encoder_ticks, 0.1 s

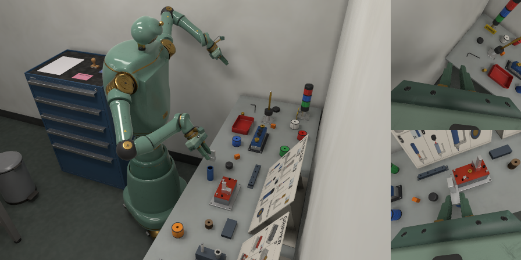R joints 48 52 -61 125 52 -100 -77, 498 -244 150, 66 -10 -75, -13 -99 1, 19. L joints 50 124 -63 136 68 -44 -100, 344 526 277, 60 26 -76, 41 -91 1, 19. Torso joints 358. Base. Camera 903 -1342 1157, -32 74 -59, 93 37 -4
2595,2637,1350,3466,2636,914,1166,19,2615,3461,1335,3591,2823,1544,905,19,358,0,0,2048

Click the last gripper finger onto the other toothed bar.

2565,2732,1349,3438,2578,1121,1031,0,2614,3460,1335,3590,2823,1543,905,19,358,0,0,2048
